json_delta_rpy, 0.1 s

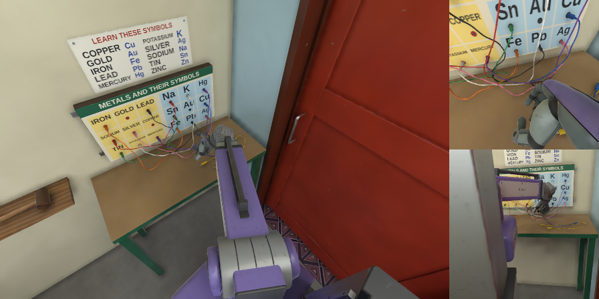R 566 -217 103, 14 65 -74, 75 -56 -35, 11, tips 17 27 104, 18 69 105, 6 37 87, -8 31 78, -18 32 70. Base. Camera 12 115 855, 48 -46 -74, -69 -72 0

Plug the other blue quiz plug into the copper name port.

{"arm": {"position": {"x": -4.1, "y": -9.5, "z": -6.4}, "rotation": {"roll": -2.4, "pitch": -1.7, "yaw": 2.9}}}
